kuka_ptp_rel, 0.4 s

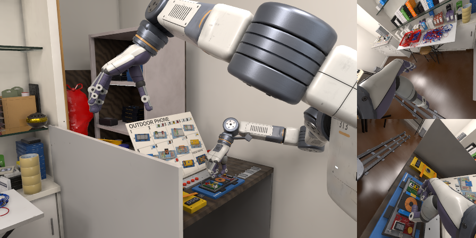R joints -41 56 50 96 98 -79 -64, 321 -559 857, -1 1 -100, 75 67 0, 19, tips 17 23 106, 17 70 108, 6 44 74, -10 40 66, -22 39 59. L joints 116 -2 -85 60 -102 89 -118, 618 -93 1225, 0 0 -100, -100 0 0, 96, tips 15 12 123, 21 -106 124, 4 -106 125, -13 -107 122, -28 -104 102. Torso joints 673. Base. Camera 498 531 1311, -1 -98 -18, -100 1 -1

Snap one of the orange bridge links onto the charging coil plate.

R: PTP_REL {A1 -1.15, A2 -0.85, A3 -1.94, A4 9.52, A5 -10.78, A6 11.26, A7 28.20}
R: GRIP(12.3)
R: SET_thumb({thumb_x -0.5, thumb_y -2.5, thumb_z 0.9})
R: SET_index({index_x 1.5, index_y -4.0, index_z 0.3})
L: PTP_REL {A1 0.03, A2 -0.05, A3 0.01, A4 -0.09, A5 0.01, A6 0.02, A7 -0.04}
